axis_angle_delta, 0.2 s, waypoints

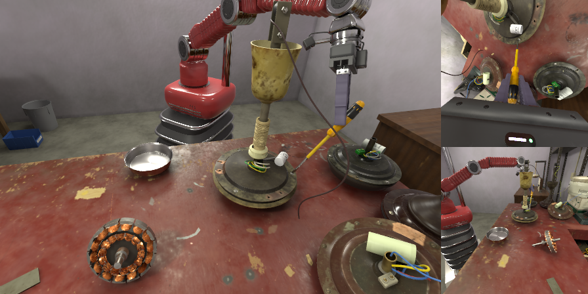R 445 750 229, 37 26 -89, -93 14 -35, 23. Camera 1030 728 479, -73 -39 -57, -50 87 4

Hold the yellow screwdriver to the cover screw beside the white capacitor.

position: -0.2 -0.2 -0.3; rotation: -0.10 0.95 -0.31 0.7; gripper: 0.0
